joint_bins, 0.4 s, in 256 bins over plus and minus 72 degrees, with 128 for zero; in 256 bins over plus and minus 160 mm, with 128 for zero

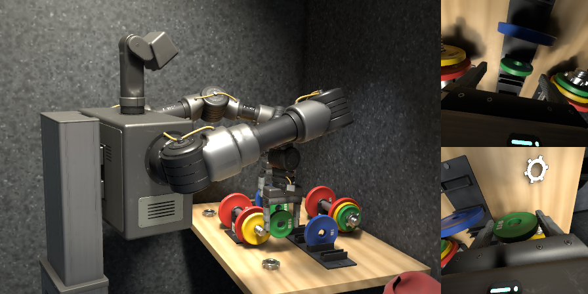R joints 108 13 -113 107 -67 11 -74, 484 -101 946, 1 0 -100, -97 22 -1, 86. L joints 105 0 -131 49 -67 38 -141, 671 149 959, -1 0 -100, 98 -22 -1, 110. Torso joints 722. Base. Camera -422 -1141 1436, 54 82 -18, 84 -54 2

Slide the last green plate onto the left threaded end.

124 127 129 141 129 119 141 176 119 126 126 124 134 124 130 255 128 128 128 128
